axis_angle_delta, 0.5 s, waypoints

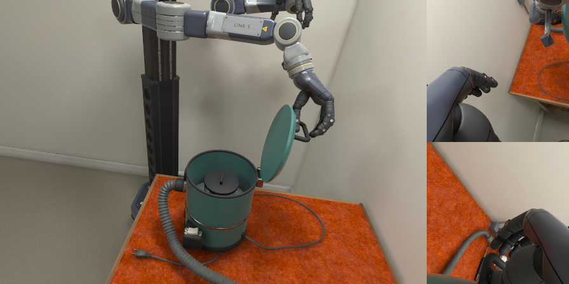R 761 -62 405, 24 -47 -85, 79 60 -11, 26, tips 14 26 125, 21 67 125, 4 67 126, -13 68 121, -27 70 110. L 468 155 596, 0 0 -100, -100 0 0, 96, tips 15 12 123, 21 -106 124, 4 -106 125, -13 -107 122, -28 -104 102. Camera 1046 -610 730, -63 54 -56, 61 79 8

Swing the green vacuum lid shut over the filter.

right position: 0.0 0.1 0.0; rotation: -0.40 -0.90 -0.15 0.1; gripper: 1.5; thumb: 0.1 0.7 0.0; index: 0.0 -0.3 0.1; middle: 0.0 -0.6 0.0; ring: 0.0 -0.4 0.0; little: 0.0 -0.5 0.0
left position: 0.0 -0.1 0.0
